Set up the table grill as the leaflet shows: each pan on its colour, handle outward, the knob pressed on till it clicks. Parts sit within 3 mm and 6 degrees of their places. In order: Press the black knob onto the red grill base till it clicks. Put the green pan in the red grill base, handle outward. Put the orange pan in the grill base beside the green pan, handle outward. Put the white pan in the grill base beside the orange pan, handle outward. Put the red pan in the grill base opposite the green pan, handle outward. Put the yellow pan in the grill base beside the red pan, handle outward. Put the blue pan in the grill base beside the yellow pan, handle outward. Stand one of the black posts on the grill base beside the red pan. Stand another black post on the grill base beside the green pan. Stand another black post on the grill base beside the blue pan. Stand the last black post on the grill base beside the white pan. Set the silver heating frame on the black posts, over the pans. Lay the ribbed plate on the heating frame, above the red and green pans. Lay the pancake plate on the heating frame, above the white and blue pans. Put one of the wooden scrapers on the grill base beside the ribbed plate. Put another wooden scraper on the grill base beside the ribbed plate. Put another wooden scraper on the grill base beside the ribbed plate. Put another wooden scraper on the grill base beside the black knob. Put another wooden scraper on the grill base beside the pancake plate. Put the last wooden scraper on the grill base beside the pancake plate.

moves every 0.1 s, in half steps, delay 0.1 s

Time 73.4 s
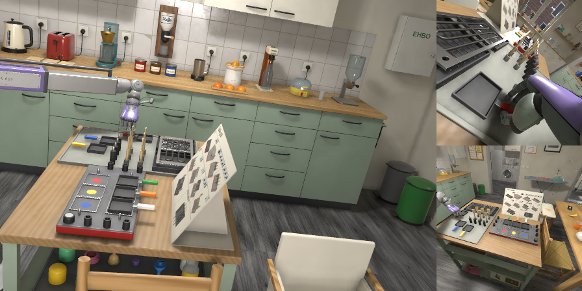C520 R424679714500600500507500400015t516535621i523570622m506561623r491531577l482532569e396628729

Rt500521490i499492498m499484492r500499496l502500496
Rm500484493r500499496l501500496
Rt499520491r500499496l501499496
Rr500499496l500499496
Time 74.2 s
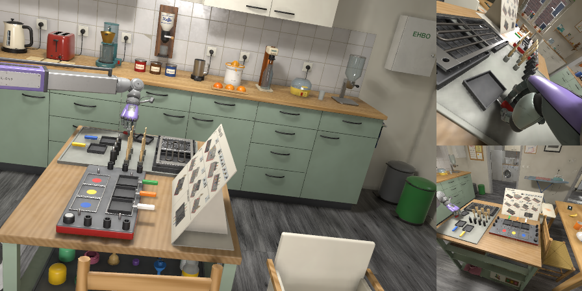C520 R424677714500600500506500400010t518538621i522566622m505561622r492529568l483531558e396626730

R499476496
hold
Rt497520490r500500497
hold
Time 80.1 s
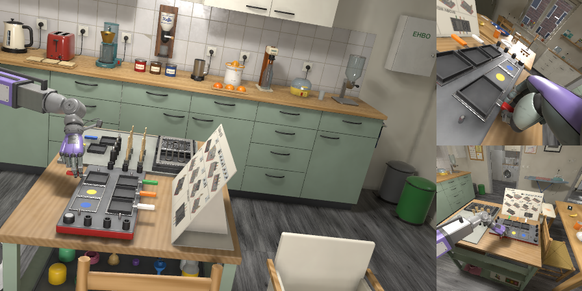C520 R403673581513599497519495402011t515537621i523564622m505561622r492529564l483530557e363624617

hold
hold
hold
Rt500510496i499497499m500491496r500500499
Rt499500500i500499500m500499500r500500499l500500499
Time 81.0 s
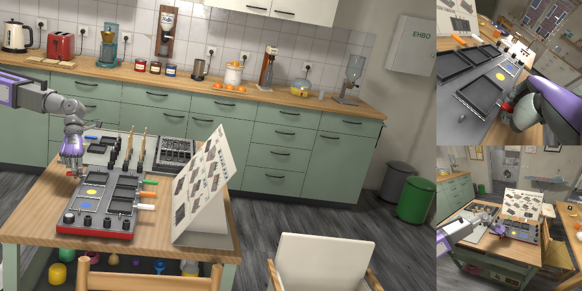C520 R403673581513599497518495402014t515535622i523565622m505563623r492528565l482530556e363624616

Rt500495500i500505501m500505500r501500500
Rt500490500i500506500m500507500r500500504l501499505
Rt500491501i501506501m501505501r499502509l500501509
Rt500495500l500501507
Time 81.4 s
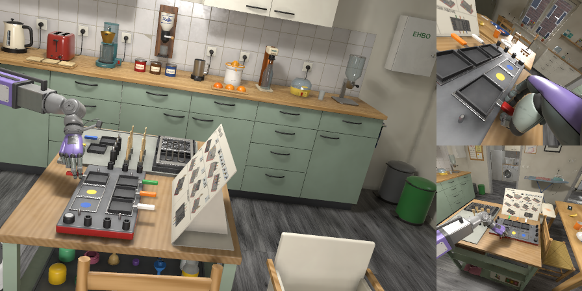C520 R403673581513599497518495402026t515528621i523571622m505568622r492528567l483530559e363624616

Ri501501500r499501505l499502509
Ri500499500r500501503
Rt500500501i500498500r500501503l500501505
R500496500i500498500r500501503
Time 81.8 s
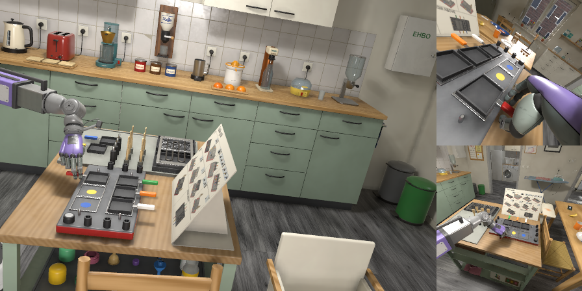C520 R403673581513599497518495402030t515526621i524572623m506569623r492530576l482531568e363624616

R500484503i500497500l500501502
R497468505i500498500
R491464526500500503500
R485472559500502503500
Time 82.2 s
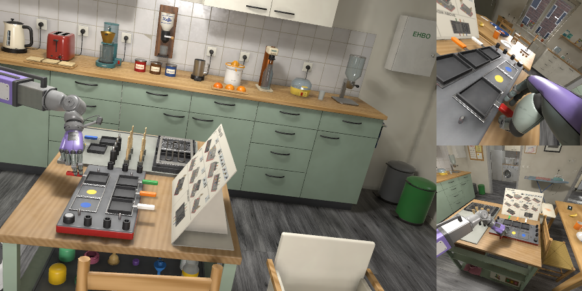C520 R402669582513599497518495402029t515526622i524570623m506569623r492531578l481532570e363622617

R479484588501504504500
R475492602501504504500
R473496606502504506500
R472500604502504506500
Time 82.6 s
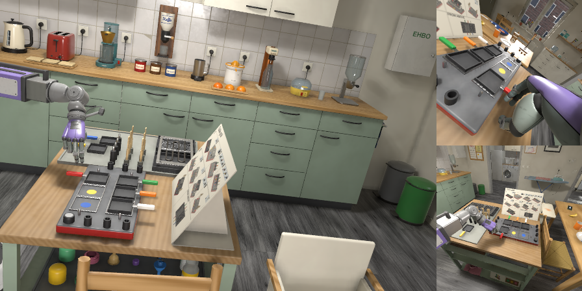C520 R398666601510599497516495401029t515526622i524569623m506569623r491531578l481532570e360618631

R472502604502504506500
R473502606502504506500
R475504605502506506500
R473504606502506506500
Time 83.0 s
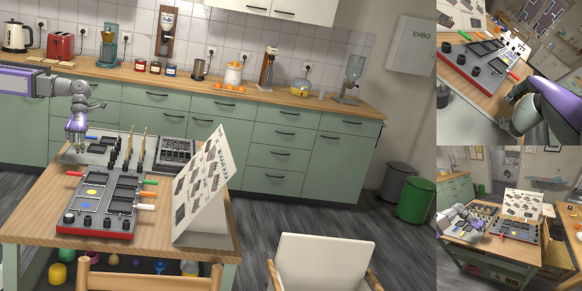C520 R392666624507600497513497401029t515526622i524569623m506569623r491531578l481532570e356618649

R473506606504504507500
R473506606504504507500
R475508605502504506500
R475512599504504505500
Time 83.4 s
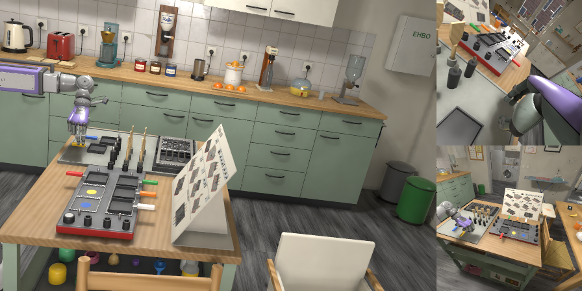C520 R386667646503600498510498400029t515526622i524569623m506569623r491531578l481532570e354618668

R479518579504504505500
R487524549
R496522522
R498512507
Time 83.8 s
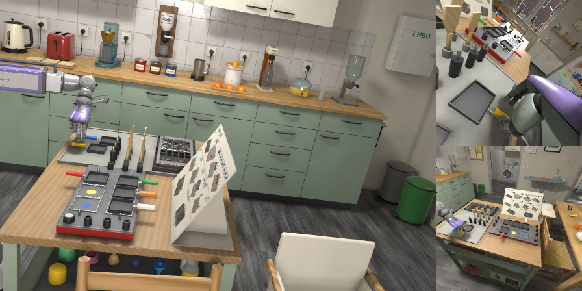C520 R382672661500600499507499400029t515526622i524569623m506569623r491531578l481532570e352621681

hold
hold
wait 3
R500498497
hold
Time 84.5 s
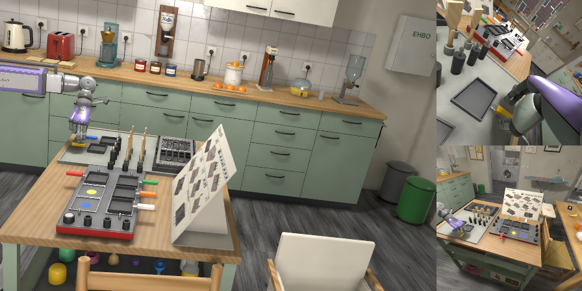C520 R382673661500600500508500400029t515526622i524569623m506569623r491531578l481532570e352622681

R500500497
hold
hold
R499508498
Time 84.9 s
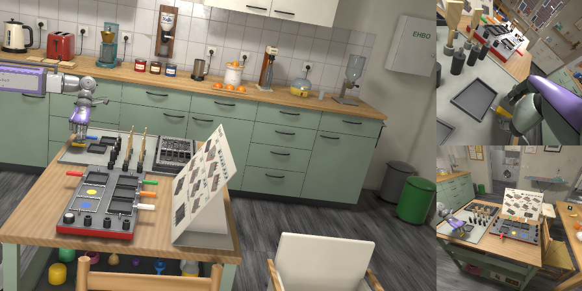C520 R382673661500600500508500400029t515526622i524569623m506569623r491531578l481532570e352622681

R499518498501502502500t500502500i500498500m500498500
R497522500t500504499m500498499r500500499l501500500
R499522498t501509498i500496500m500495499r500499497l501500498
R499518498t500502500i500499500m500499500r500500499l501500500
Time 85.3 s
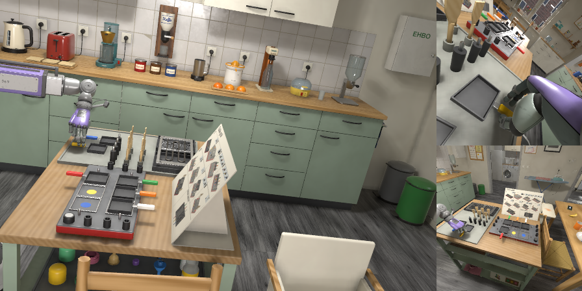C520 R382677661499600500507500400025t515528622i524568623m506567623r492531578l482532570e352625681

R500510500t500499500l500500501
Rr500500501
R499500498
Rt500501500i500498500m500498500
Rt500504501i500495500m500495500
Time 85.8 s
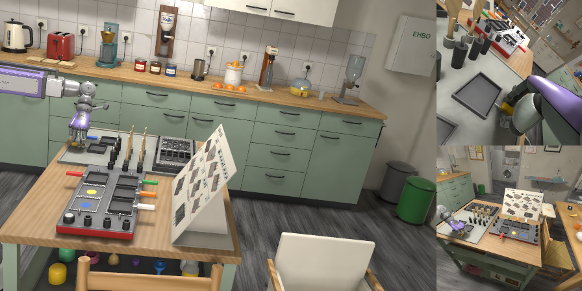C520 R382679661499600500507500400023t515529622i524567623m506567623r492531578l482532570e352627681

Ri500495500
Rt500504500i500495499m500495500
Rt500505500i500495499m500495500
Rt500501500m500495500
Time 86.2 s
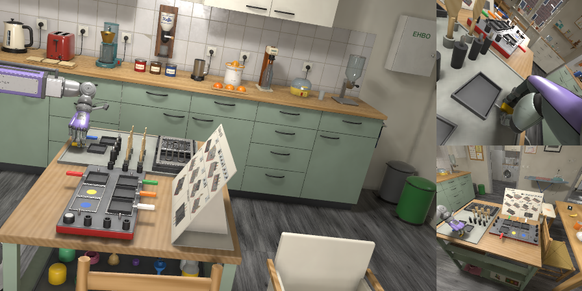C520 R382679661499600500507500400015t515532622i524562623m506562623r492531578l482532570e352627681

Rt500506498i499500500m500497499
Rt502517493i498495499m500493496r500499496l501500497
Rt503527487i498490497m499489493l502499496
Rt503527487i498487496m499486493r500499496
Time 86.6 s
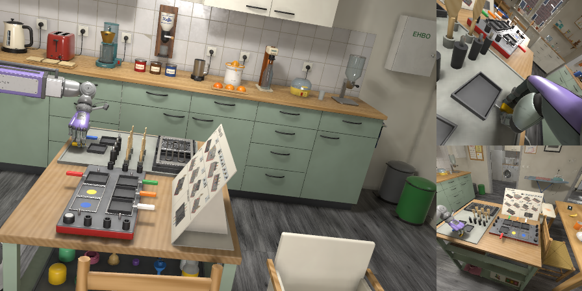C520 R382679661499600500507500400012t515533622i523561623m506560623r492531578l482532570e352627681

Rt503527488i498486496m499485493r500499496l502500496
Rt503526488r500499496l502500496
Rr500499496
Rt503527487r500499496l501499496
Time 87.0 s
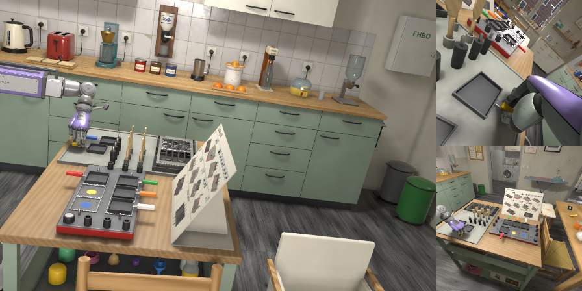C520 R382679661499600500507500400010t515535622i523560622m506560623r492530573l483531564e352627681

hold
R499492498r500499496l500499496
R499484498r500499496
R500474500
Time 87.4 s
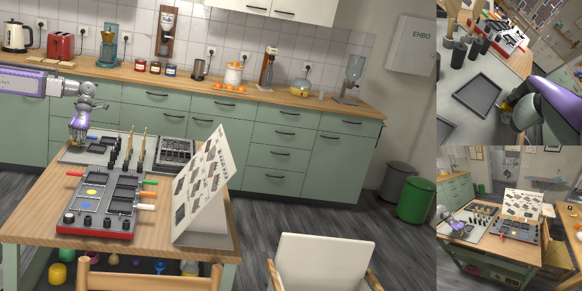C520 R382678661499600500507500400010t515535622i523560622m507560623r492528569l484530559e352627681

R500470500r500500496l500501499
R499478498
R499490498
hold
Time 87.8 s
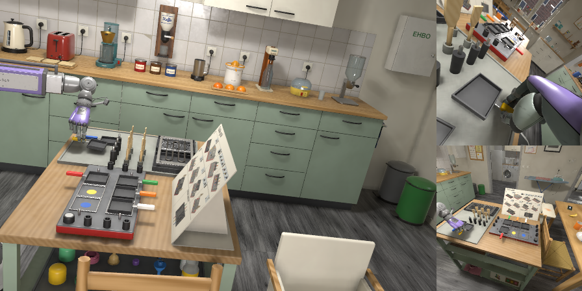C520 R381673661499600500507500400010t515535622i523560622m507560623r492528565l483531557e352623681

hold
R503490479r500501498l501500500
R508480458
R515476432500500497500
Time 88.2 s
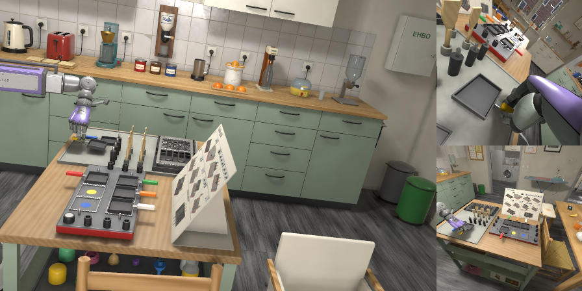C520 R382672658499600500507500400010t515535622i523560622m507560623r492528565l483531557e353622680

R519478412
R519480401
R521480397497498497500
R521482397
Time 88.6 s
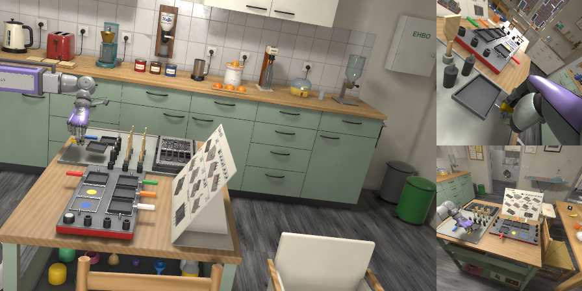C520 R387668640500600501507501400010t515535622i523560622m507560623r492529565l484531556e355618666

R521484397499500496500
R520484395
R520484395497498497500
R521484397497498497500
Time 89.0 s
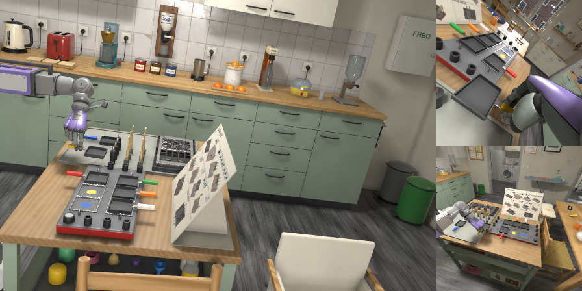C520 R391664618502600501508501400010t515535622i523560622m507560623r492529565l484531556e359616648

R523486395
R521486397497500497500
R521486397
R521490397499498496500
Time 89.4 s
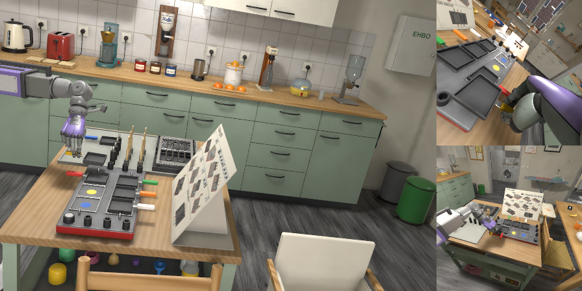C520 R396661595503600500508500400010t515534622i523560622m507560623r492529565l484531556e364613630

R521492397
R521496394497500497500
R521504397497500497500
R521518405
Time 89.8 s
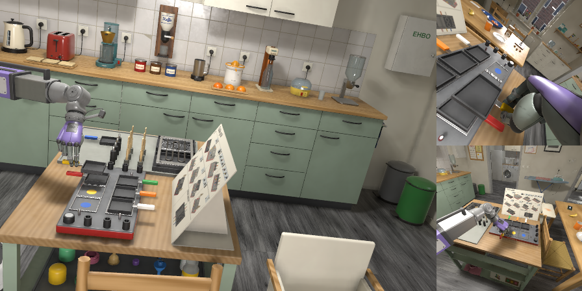C520 R401660573504600500509499400010t515534622i523560622m507560623r492529565l484531556e368612611

R517530416497500497500
R509538447
R504536478
R502522496
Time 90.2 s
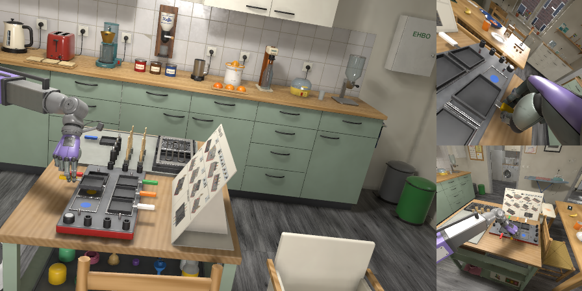C520 R404667559505600499509499400010t515534622i523560622m507560623r492529565l484531556e372617597

R500506500
hold
hold
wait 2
R500498503
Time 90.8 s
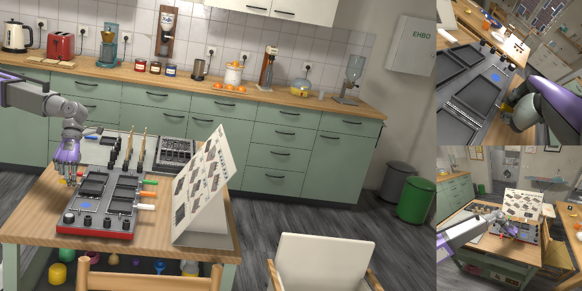C520 R405669558506600499509498400010t515534622i523560622m507560623r492529565l484531556e372620597

hold
hold
hold
R497502503502500499500
R497506503t503527487i499488496r499500498
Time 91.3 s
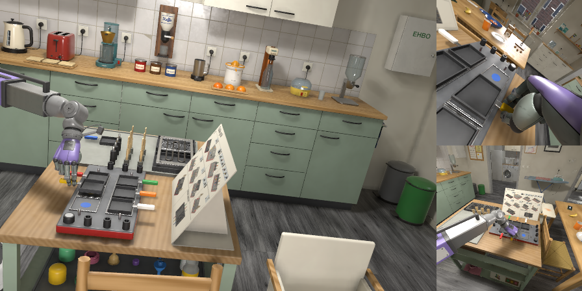C520 R405669559506600499509498400010t515534622i523560622m507560623r492529565l484531556e373620597

R497508503
R498510501
R498510501
R497508500
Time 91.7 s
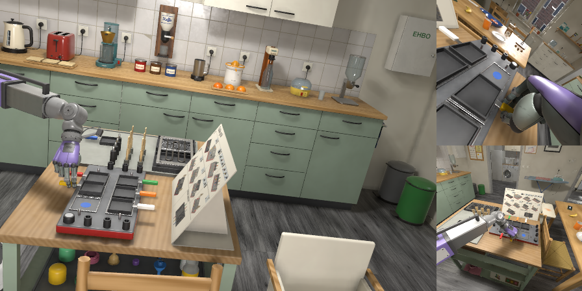C520 R404672559506600499509499400010t515535622i524560622m507560623r492529564l483531556e372622597

hold
R500500500
hold
hold
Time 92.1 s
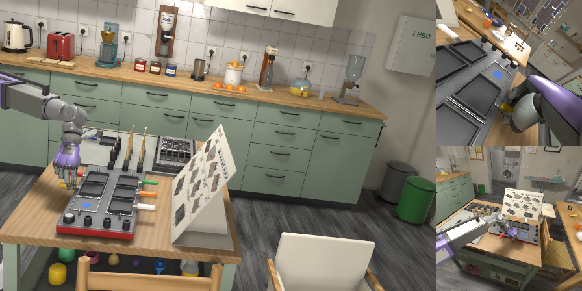C520 R404673559506600499509499400010t515535622i524560622m507560623r492529564l483531556e372623597

hold
Rt501514495i499494499m499492497r500500499l500500501
Rt499500500i500499500m500501500r500500501l501500500
Rt500499500i500501500r499500500l501500500
Ri500501500r500500499l501500500
Rt500500499i500503500m500501499r500500499
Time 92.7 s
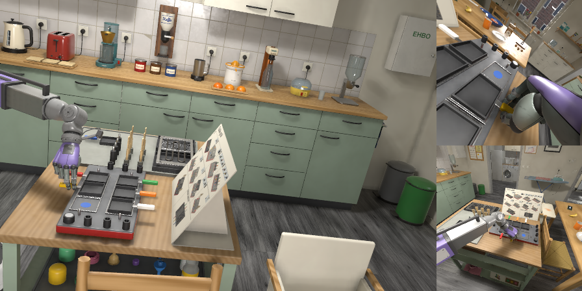C520 R404673559506600499509499400013t515533622i524561623m507561623r492528565l483531556e372623597

Rt500499499i500504500
Rt500495500i500504500m500505500r500500501l500500501
Rt500491500i500507500m500508500r500501506l499500502
Rt500494500m500506500l499501507
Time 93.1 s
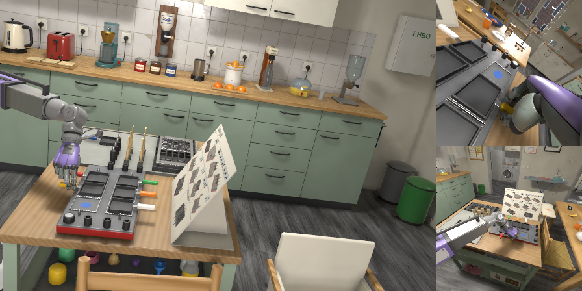C520 R404673559506600499509499400018t515531621i524565623m507563622r492528565l483531556e372623597

Rt500497500r499502509l499501511
Ri500500499m500501500r499502508l499501509
Ri500499500l500501506
hold
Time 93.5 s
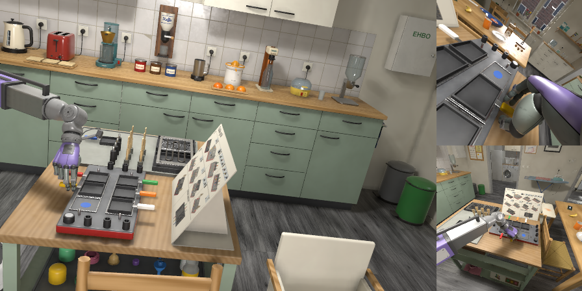C520 R404673559506600499509499400029t515525622i524570623m507569622r491530575l482531566e372623597

Rl500501503
Rr500500501
R498496501
R498484501
R498468504
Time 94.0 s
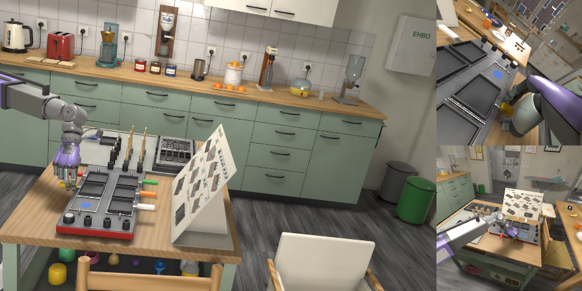C520 R404672559506600499509499400029t515525622i524569623m507570622r491531578l482533570e372623597

R494462527
R490472562
R488482590500500503500
R487492604
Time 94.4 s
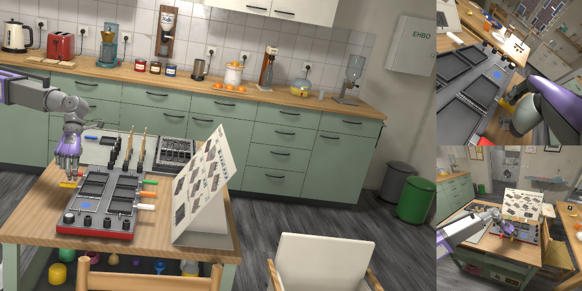C520 R403666568506600499509499400029t515525622i524569623m507570622r491531578l482533570e371618602

R486496608501498502500
R486498608501498502500
R487500607
R486502608
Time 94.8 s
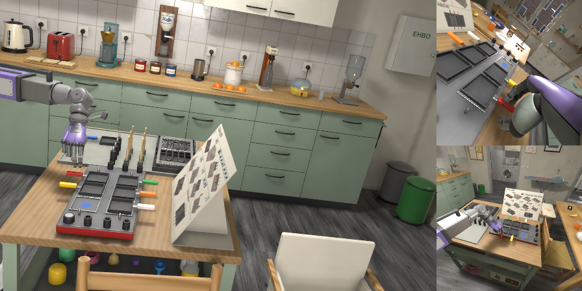C520 R400665590505600499510498401029t515525622i524569623m507570622r491531578l482533570e367617622

R484502609503498503500
R484502609
R487502610
R487502610
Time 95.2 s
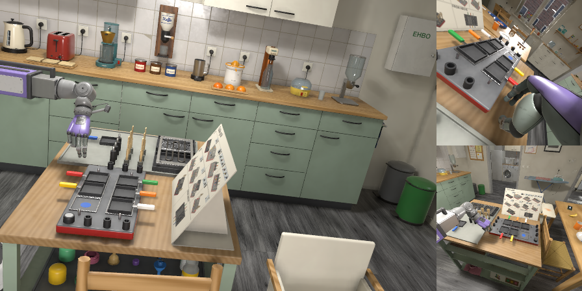C520 R397666614504600499511499401029t515525622i524569623m507570622r491531578l482533570e364617641

R486502608503500503500
R486504605501498504500
R486504608
R487502610
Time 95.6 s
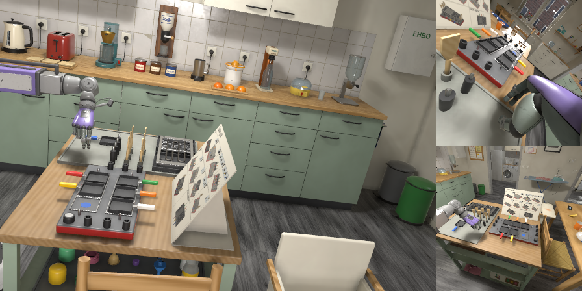C520 R394666637503600499512499401029t515525622i524569623m507570622r491531578l482533570e361617659

R486502608
R486504608503498503500
R486506608
R487506607
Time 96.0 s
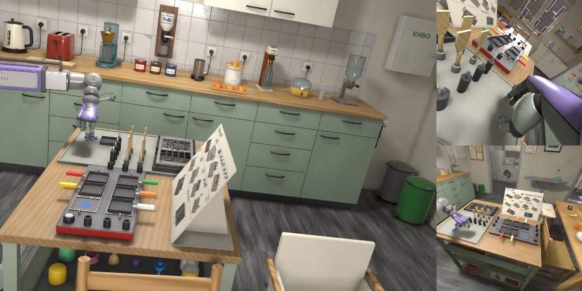C520 R391667660502600499512499401029t515525622i524569623m507570622r491531578l482533570e359618679

R489508606
R488510601503498503500
R490516583
R494524551
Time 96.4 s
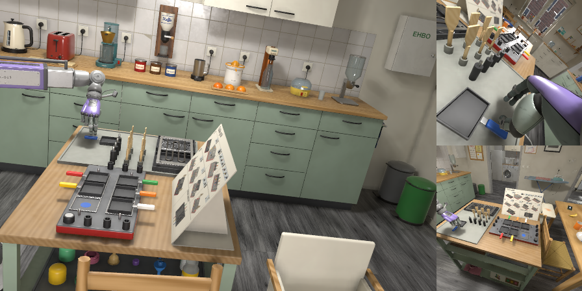C520 R388669682501600499513499401029t515525622i524569623m507570622r491531578l482533570e357619697

R497522521
hold
hold
R499498498
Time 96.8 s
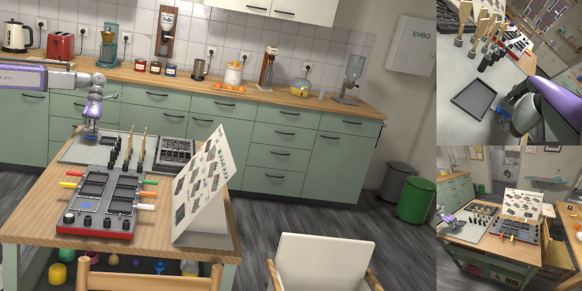C520 R387672687500600500513500401029t515525622i524569623m507570622r491531578l482533570e357622703

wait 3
R500498497
hold
R499498496
hold
hold
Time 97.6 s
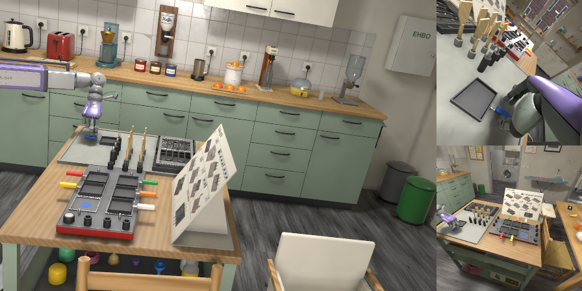C520 R387672686500600500513500401029t515525622i524569623m507570622r491531578l482533570e357622702

R500510500500502500500
R500522500t500501500i500498500m500499500l500500501
R502526499500502500500m499500500
R500522497t501508498i499495499m499497499r500500498l501500499
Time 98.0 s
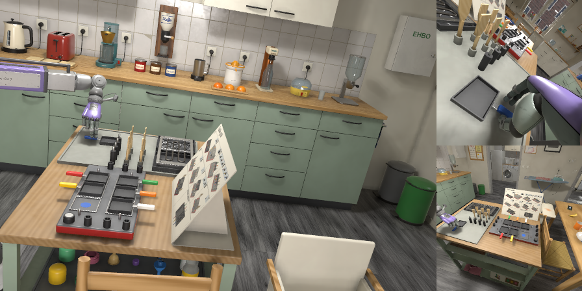C520 R387676687500600500512500401028t515526622i524568623m507569622r491531578l482533570e357624703

R499516498t500502500i500499500m500498500r500500499l501500501
R499508498t500504499i499497499r500500499l501500500
Rt499497501i500501500m500501501l500500501
Rt500499500m500501500
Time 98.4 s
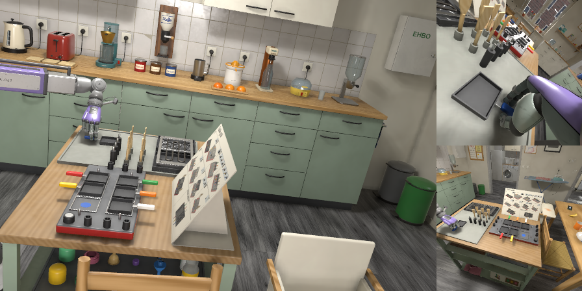C520 R388679687500600500512500401021t515530621i523565623m506567622r491531578l482532570e358627703

Rt500505499i500498500m500497499r500500498l500500499
Rt500501500i500500501m500497500r500501500l500500501
Rt500503501i500498501m500496501r500500501
Rt500501501i500496500m500497501r500500501
Rt500503501i500494499m500496500
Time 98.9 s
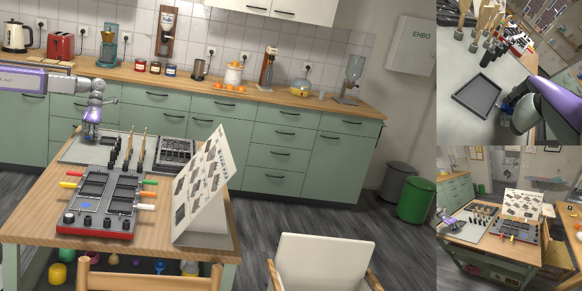C520 R388679687500600500512500401019t515531621i523565623m506565623r491532578l482532570e358627703

Rt500504500i500494499m500495500r500500499
Rt500504500i500499500m500495500
Rt500501500m500499500
Rt501512496i499495499m500495498r500499498l501500499
